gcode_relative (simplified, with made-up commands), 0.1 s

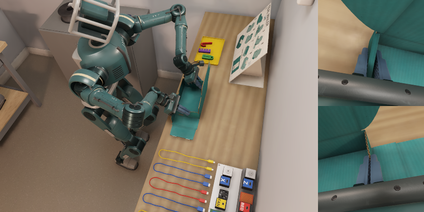R 494 -75 44, 85 4 -53, 5 -100 -1, 2. L 516 135 31, 57 1 -82, 5 -100 2, 14. Base. Camera 702 -816 1198, -26 52 -81, 94 33 -9

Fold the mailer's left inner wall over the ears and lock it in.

T1 G91 G1 X0.0 Y0.0 Z0.0 A0.0 B0.0 C0.0 S0.0
T2 G91 G1 X0.1 Y-0.1 Z0.4 A0.0 B0.0 C0.0 S7.5
